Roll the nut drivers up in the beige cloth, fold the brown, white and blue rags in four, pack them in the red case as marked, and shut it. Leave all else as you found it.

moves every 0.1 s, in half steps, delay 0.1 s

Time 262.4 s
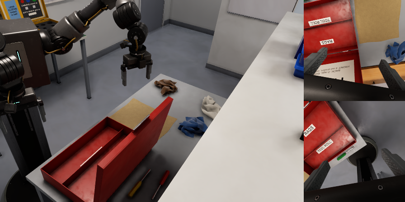C537 R400644395500600500417500445110e339545398 L491640469500600500583500555110e469556526

hold
E510504
E535514
E568526
E595537
E606541
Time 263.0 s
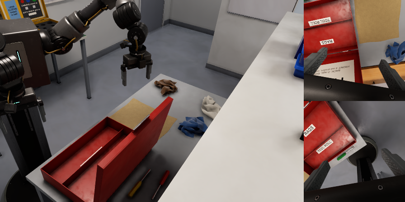C537 R400644395500600500417500445110e339545398 L491640469500600500583500555110e469556526

E598538
E572528
hold
hold
hold
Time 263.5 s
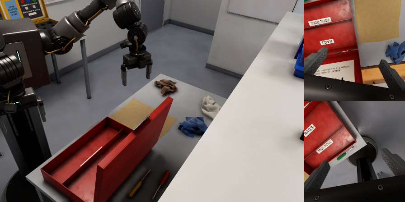C537 R400644395500600500417500445110e339545398 L491640469500600500583500555110e469556526

hold
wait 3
E492504
E469516
E436532
E405548
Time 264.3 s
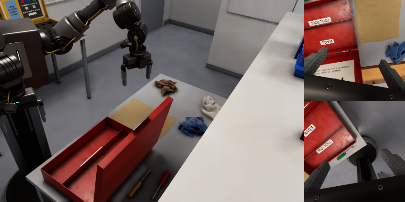C537 R400644395500600500417500445110e339545398 L491640469500600500583500555110e469556526

E387557
E387557
E404548
E437531
hold
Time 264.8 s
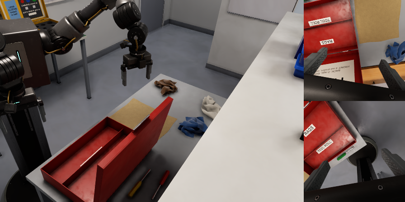C537 R400644395500600500417500445110e339545398 L491640469500600500583500555110e469556526

hold
hold
hold
hold
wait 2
B497500505
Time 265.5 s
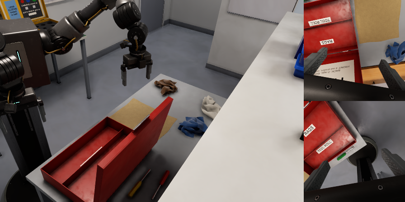C537 R400644395500600500417500445110e339545398 L491640469500600500583500555110e469556526

B491500516
B485500530
L497498511 B478499543
R499496510 B472499554
B467498563
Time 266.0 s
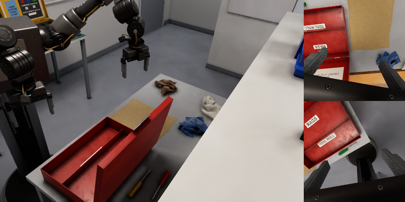C537 R405645408500600500423500436110e343545404 L487640491500600500577500564110e462556542

R498498505 L497498504 B464498570
B462497572
B461497574
L496498501 B462497572
B464498567
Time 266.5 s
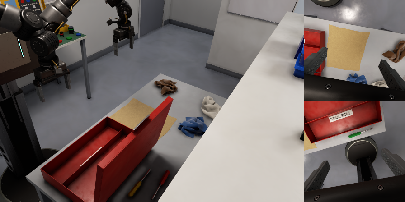C537 R410644446500600500443500418110e352545425 L467640549500600500557500582110e430556589

B468498560
B472498552
B478499542
L504500492 B483499531
R502502494 B490499518
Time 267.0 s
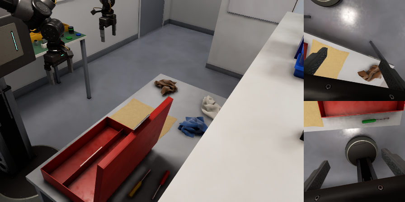C537 R407644475500600500461500408110e354545443 L441640586500600500539500592110e394556621

L504500494 B497499508
R502502492 L504500494 B500499506
B501499513
B500499521
R498498506 B500499529
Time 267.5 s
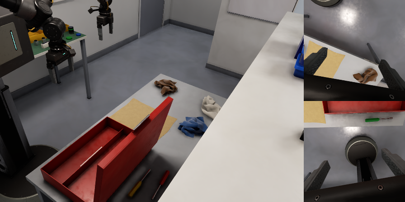C537 R408645479500600500465500406110e355545446 L438640592500600500535500594110e387556626

L496500508 B500499536
B500499543
R502500500 L500500500 B500499548
B501499554
B501499560
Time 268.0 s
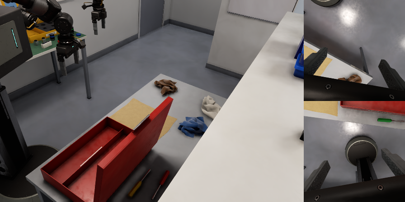C537 R411644495500600500478500402110e364545455 L425640611500600500522500598110e370556638

L498500502 B500499566
R497498503 B500499569
B500499573
B500499576
B501499580
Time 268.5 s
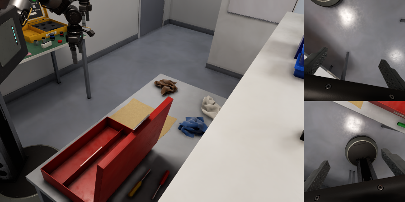C537 R412644527500600500506500400110e377545474 L393640643500600500494500600110e337556651

R498500499 L498498499 B501499581
B501499583
B501499583
B501499584
B500499582
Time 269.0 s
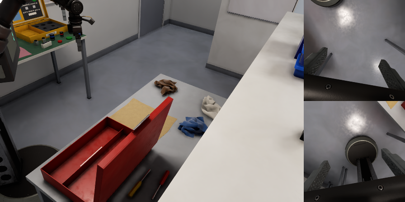C537 R403644562500600500537500407110e386545500 L349640666500600500463500593110e293556657

B500499581
B501499577
B501499573
B501499572
B501499566
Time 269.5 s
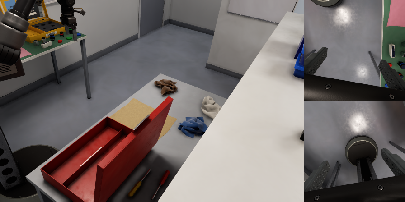C537 R384644590500600500562500422110e386545527 L302640674500600500438500578110e250556648

B501499562
B501499558
L502500499 B501499551
B501499545
R504500499 B501499538
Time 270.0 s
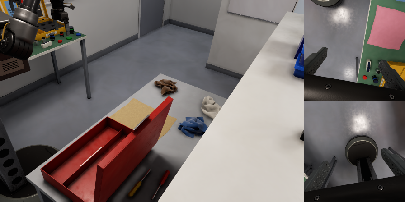C537 R366644607500600500578500437110e382545547 L268640671500600500422500563110e222556634

B501499531
L502498500 B501499523
L504498499 B501499516
R504500497 B501498508
L504500499 B503499503
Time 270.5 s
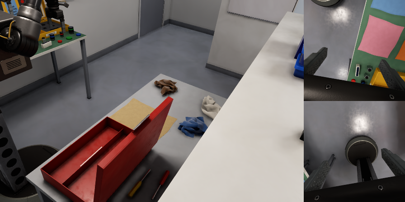C537 R357644613500600500584500445110e378545555 L254640667500600500416500555110e210556625

R502500500 B509498500
B518499500
B528499505
B537499510
B544500511
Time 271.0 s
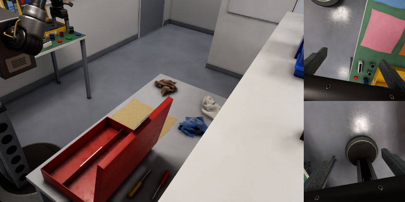C537 R364644619500600500582500443110e383544560 L262640675500600500418500557110e216556633

B551500512
B557501511
R502500500 B562501510
B565502508
B567502507
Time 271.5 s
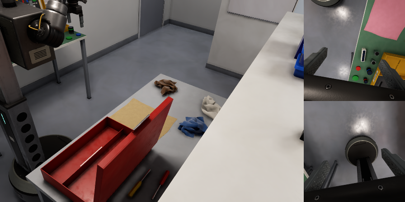C537 R381644645500600500583500444110e399545585 L278640700500600500417500556110e231556656

B569502505
B568502503
B565502503
B562502501
B557502499
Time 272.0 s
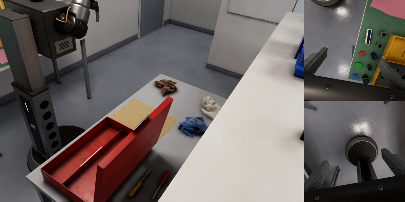C537 R400645677500600500584500445110e419545617 L297640731500600500416500555110e250556686

B551502498
B544501497
B536501497
B528501498
B518501498
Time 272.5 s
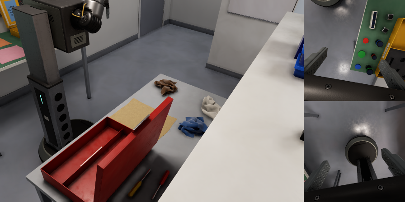C537 R414645698500600500584500445110e433545639 L310641752500600500416500555110e265556708

B508501498
B502501497
B501501493
B502501486
B504501480
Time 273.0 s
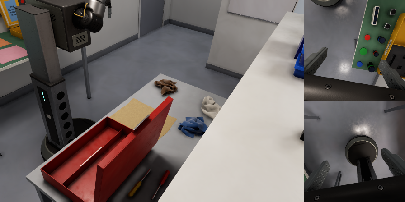C537 R417644699500600500583500444110e437545642 L314640755500600500417500556110e269556713

L507502505 B505501473
B506501465
R503500497 B507501459
B509501453
B510501448
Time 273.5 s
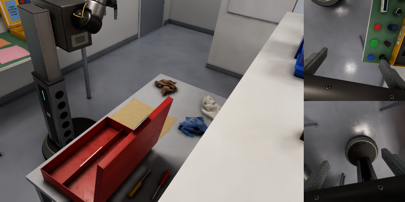C537 R431644694500600500575500434110e442545635 L336640762500600500425500566110e284556725

L503500501 B511501441
L505500502 B511501436
B512500431
B513500426
B514500422
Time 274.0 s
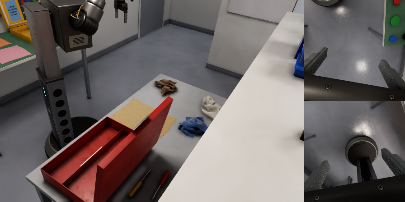C537 R453644680500600500559500419110e451544621 L376640768500600500441500581110e315556742

B515500419
R502500499 L502500499 B516500415
B516500412
B516500411
B516500409
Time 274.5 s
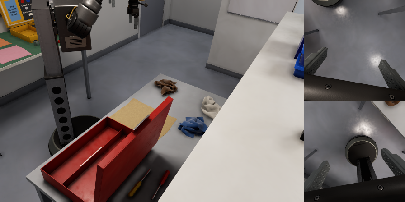C537 R477645655500600500532500405110e458544599 L429641761500600500468500595110e362556754

B516499408
R498498496 B517499407
B517499409
R501500498 B516499411
B516499411
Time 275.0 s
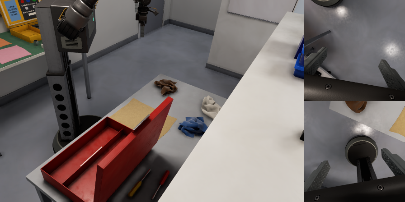C537 R493644620500600500501500400110e457544573 L480640736500600500499500600110e415556751

B515499416
B515499419
B514499423
B513499426
B513499431
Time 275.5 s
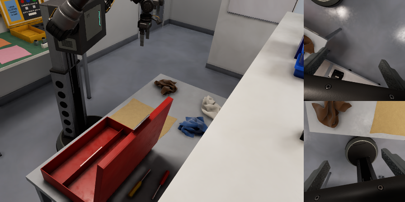C537 R497644589500600500475500403110e449544551 L516640704500600500525500597110e461556733

B512500436
B511500441
B510500447
R498500502 L496498502 B509500454
B508500460
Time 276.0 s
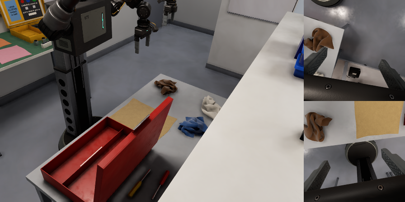C537 R494644562500600500454500411110e439544536 L538640671500600500546500589110e491556711

B506500467
R500498502 B505500473
L498500502 B504500481
B503500488
R501500504 L499500504
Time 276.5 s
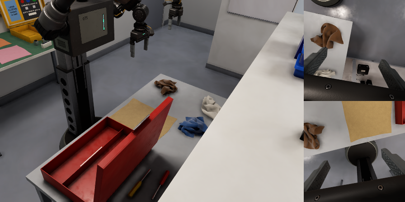C537 R490644548500600500443500418110e432544530 L547640651500600500557500582110e505556697

hold
hold
hold
hold
hold
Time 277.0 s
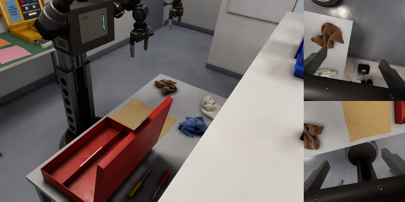C537 R490644549500600500443500418110e432545530 L547640651500600500557500582110e506556696

E499499
E484486
E457462
E430439
E417428
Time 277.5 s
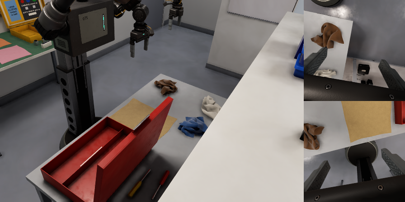C537 R490644549500600500443500418110e432545530 L547640651500600500557500582110e506556696

E428437
L499500498 E454460
hold
hold
hold
